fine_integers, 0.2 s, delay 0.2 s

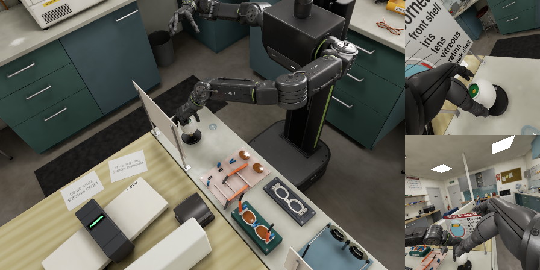R 439 -225 358, 34 84 -42, 90 -17 39, 81, tips 13 -10 103, 18 89 104, 3 90 105, -11 90 102, -24 88 86. L 606 -54 99, 0 0 -100, -87 50 0, 76, tips 13 5 105, 20 -84 105, 5 -84 105, -8 -34 55, -18 -33 50. Base. Camera 924 672 1021, -28 -54 -79, -79 59 -13
43919,-22488,35837,-16193,-17246,-14090,8060,1253,-1036,10329,1775,8899,10427,330,8962,10528,-1055,8990,10218,-2365,8785,8576,60599,-5411,9946,15740,-27172,-26,7591,1289,458,10451,2021,-8399,10514,528,-8385,10533,-849,-3391,5521,-1816,-3280,5014,0,0,0

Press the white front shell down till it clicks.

43902,-22460,35844,-16195,-17255,-14089,8060,1252,-1034,10329,1776,8898,10428,330,8961,10528,-1056,8989,10218,-2365,8784,8576,60511,-5309,11942,15765,-27164,-6,7607,1271,461,10447,2014,-8394,10517,523,-8405,10532,-854,-3370,5524,-1795,-3270,5017,24,10,0
